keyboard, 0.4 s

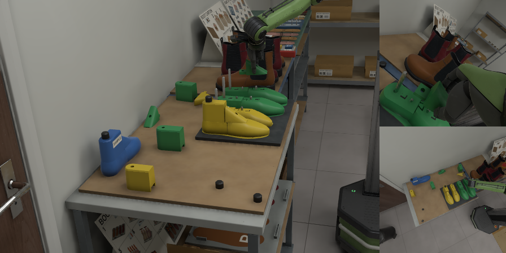R 218 576 1819, 3 100 8, 17 -8 98, 33, tips 14 23 124, 23 71 125, 6 70 125, -10 43 56. Base. Camera 746, -3 41 91, 100 7 0

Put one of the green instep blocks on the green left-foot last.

> a2 w5 x15
